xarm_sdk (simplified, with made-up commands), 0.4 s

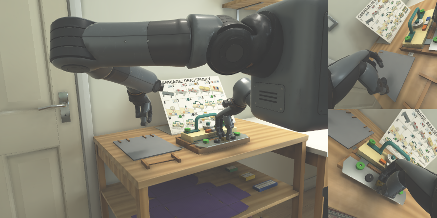R 519 -4 50, -2 -1 -100, 98 19 -3, 20, tips 16 28 124, 25 64 125, 6 65 124, -14 43 56. L 542 314 126, 1 -1 -100, -96 30 -1, 19, tips 17 -22 108, 26 -71 109, 6 -44 75, -13 -40 67. Base. Camera -394 467 356, 96 -23 -18, -24 -97 -4
right.set_servo_cartesian([519.1, -4.5, 50.3, -178.5, 0.4, 101.0])
right.set_gripper_position(179)
right.move_thumb(16.1, 27.6, 123.6)
right.move_index(25.0, 63.7, 124.8)
right.move_middle(5.6, 64.9, 124.0)
right.move_ring(-13.6, 43.1, 56.2)
left.set_servo_cartesian([542.0, 314.0, 125.5, -179.4, -0.2, -107.2])
left.set_gripper_position(167)
left.move_thumb(17.4, -21.8, 107.6)
left.move_index(26.1, -70.7, 109.2)
left.move_middle(5.6, -43.6, 74.6)
left.move_ring(-13.1, -40.3, 66.7)
base.move(0.0, 0.0, 0.0)

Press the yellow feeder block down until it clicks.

right.set_servo_cartesian([518.5, -5.2, 54.4, -178.5, 0.4, 101.0])
right.set_gripper_position(200)
right.move_thumb(17.1, 26.9, 123.5)
right.move_index(24.9, 66.3, 124.8)
right.move_middle(5.6, 66.2, 125.0)
right.move_ring(-13.3, 39.9, 65.8)
left.set_gripper_position(169)
left.move_thumb(17.5, -21.8, 107.6)
left.move_index(26.8, -71.0, 109.2)
left.move_middle(5.6, -43.7, 74.7)
left.move_ring(-13.2, -40.3, 66.8)
